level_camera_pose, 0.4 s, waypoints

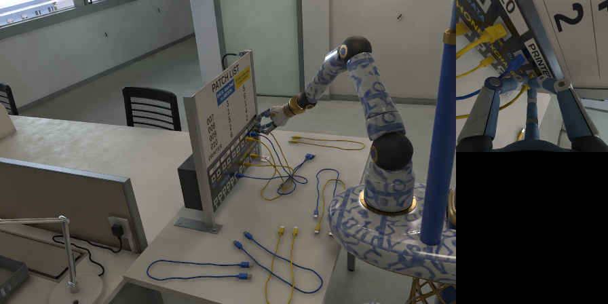R 42 750 1588, -76 55 35, 11 -42 90, 4, tips 0 -14 145, 2 0 139, -12 7 145. Base. Camera 938, -6 47 88, 99 12 0
R510687647424555535511458590004t500500500i500500500m500500500 B500500500

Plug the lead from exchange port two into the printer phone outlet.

R509688648424554535511458590005t498521488i491494493m523481481
